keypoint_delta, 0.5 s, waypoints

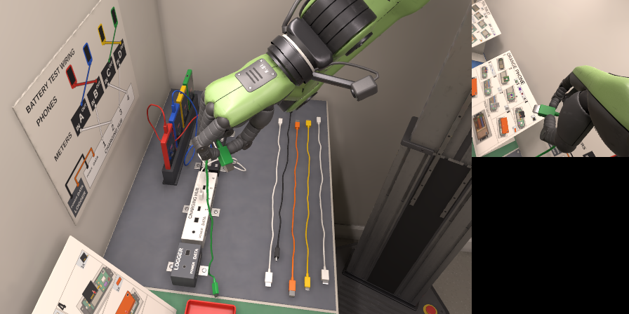R -23 373 357, -36 93 -3, -78 -32 -54, 3, tips 18 34 106, 19 59 109, 6 44 63, -10 42 56. Base. Camera 824, 0 73 69, 100 0 0

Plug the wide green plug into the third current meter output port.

R506521499494496520503501522t502517490i503482488m500500500r500499500 B500500500
